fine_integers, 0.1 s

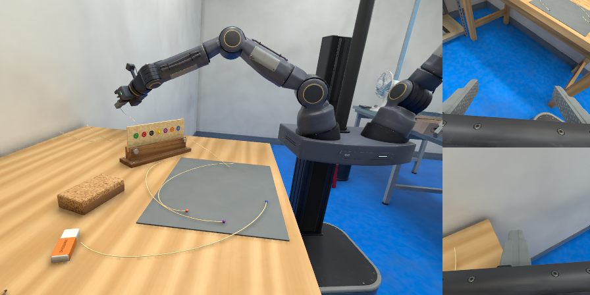R -98 -932 894, -47 -67 -57, -82 57 0, 0. L 407 76 938, 32 -73 -60, -88 -46 10, 110. Camera 963 -636 1077, -94 12 -31, 11 99 7
-9836,-93245,89416,10319,-19825,5331,0,40728,7623,93761,20962,-12036,9624,11000

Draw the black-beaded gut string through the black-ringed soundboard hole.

-9823,-93189,89405,10313,-19818,5336,1290,40724,7622,93761,20953,-12031,9634,11000
